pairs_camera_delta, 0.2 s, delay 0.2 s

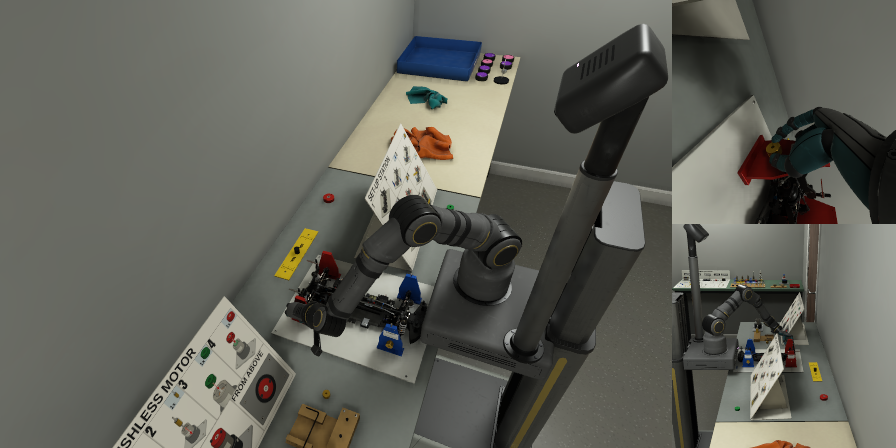R -97 253 1226, 10 28 95, -91 -36 20, 3, tips 12 29 103, 23 52 105, 5 36 57. Base. Camera 1066, -6 -73 -68

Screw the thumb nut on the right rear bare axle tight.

position x=+1 y=+4 z=+2 rotation rx=+12.9 ry=-23.1 rz=+21.6 grip=-3 thumb thumb_x=+3 thumb_y=+15 thumb_z=-5 index index_x=-7 index_y=-14 index_z=-5 middle middle_x=+0 middle_y=+0 middle_z=-3 | base forward=+0 left=+0 turn_left=+0.0
